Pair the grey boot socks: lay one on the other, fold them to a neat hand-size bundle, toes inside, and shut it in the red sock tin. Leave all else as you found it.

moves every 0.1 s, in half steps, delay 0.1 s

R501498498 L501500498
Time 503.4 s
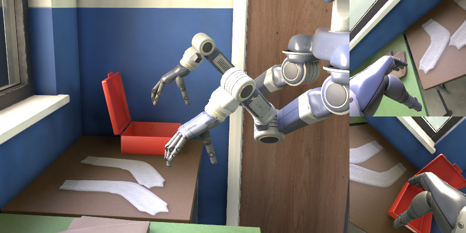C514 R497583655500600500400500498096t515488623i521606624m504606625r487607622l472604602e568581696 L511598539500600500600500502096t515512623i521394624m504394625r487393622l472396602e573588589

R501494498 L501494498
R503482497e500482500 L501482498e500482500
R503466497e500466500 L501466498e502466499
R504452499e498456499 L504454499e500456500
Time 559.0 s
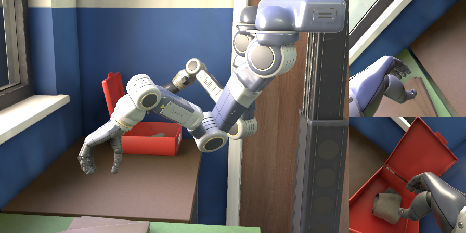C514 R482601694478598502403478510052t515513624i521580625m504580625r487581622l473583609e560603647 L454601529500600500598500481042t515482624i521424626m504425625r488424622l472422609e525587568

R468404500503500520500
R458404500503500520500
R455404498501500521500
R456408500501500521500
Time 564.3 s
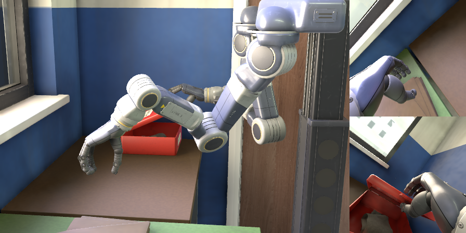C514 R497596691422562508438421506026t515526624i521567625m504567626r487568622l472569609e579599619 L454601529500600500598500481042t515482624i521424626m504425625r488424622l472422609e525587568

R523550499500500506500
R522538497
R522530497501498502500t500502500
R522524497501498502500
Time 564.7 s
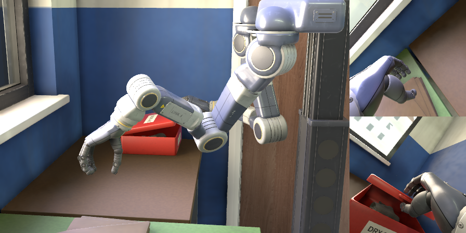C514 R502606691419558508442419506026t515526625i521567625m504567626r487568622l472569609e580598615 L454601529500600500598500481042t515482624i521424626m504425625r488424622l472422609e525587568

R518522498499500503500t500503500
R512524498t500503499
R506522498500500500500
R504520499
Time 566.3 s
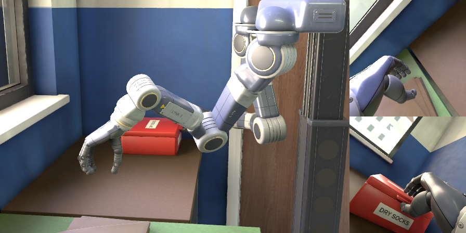C514 R505615690419557508443418506026t516526624i521567625m504567626r487568622l472569609e579598615 L454601529500600500598500481042t515482624i521424626m504425625r488424622l472422609e525587568

R508498499t500496500i500505500m500505499r500505500l500505500
R515498499t500486500i500513500m500513499r500513500l501512500
R525494498t500480500i500516500m500514500r500512500l500516500
R532488495499500498500t499487500m500512500r500511499
R536472494499500492500
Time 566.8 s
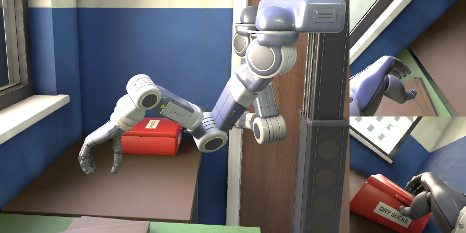C514 R508614690419557508443418506050t516514624i521579625m504578625r487579622l473581610e579597615 L454601529500600500598500481042t515482624i521424626m504425625r488424622l472422609e525587568

R539452495499500484500t499500500
R537430496497500478500t500501500r500501500
R530416496496500476500
R524416496498498475500
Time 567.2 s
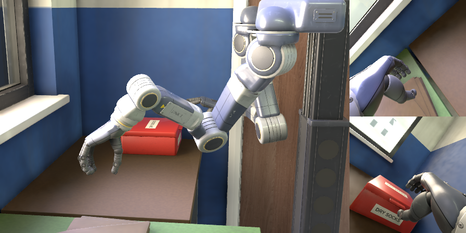C514 R516604689425566508434425507060t515509624i521584625m504585625r487585621l472586609e580596612 L454601529500600500598500481042t515482624i521424626m504425625r488424622l472422609e525587568

R520426497499498477500
R516448499497500484500
R510468499497500491500
R506484500
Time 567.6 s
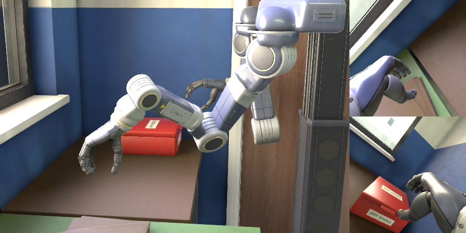C514 R521590689437578506423437508060t515509624i521584625m504585625r487585621l472586609e576600619 L454601529500600500598500481042t515482624i521424626m504425625r488424622l472422609e525587568

hold
hold
hold
hold
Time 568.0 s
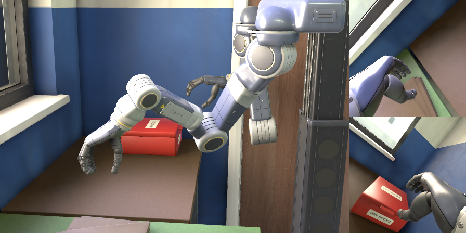C514 R521588689439579506422438508060t515509624i521584625m504585625r487585621l472586609e575601622 L454601529500600500598500481042t515482624i521424626m504425625r488424622l472422609e525587568

hold
hold
hold
hold
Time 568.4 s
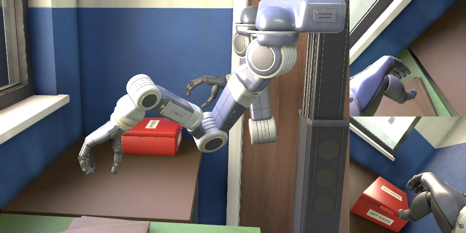C514 R521588689439579506422438508060t515509624i521584625m504585625r487585621l472586609e575601621 L454601529500600500598500481042t515482624i521424626m504425625r488424622l472422609e525587568

hold
hold
hold
hold
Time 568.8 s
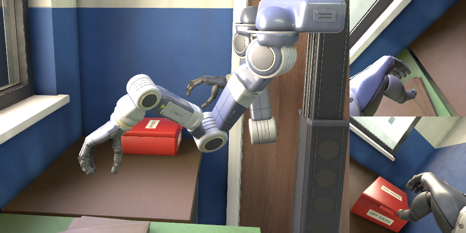C514 R521588689439579506422438508060t515509624i521584625m504585625r487585621l472586609e575601621 L454601529500600500598500481042t515482624i521424626m504425625r488424622l472422609e525587568

done
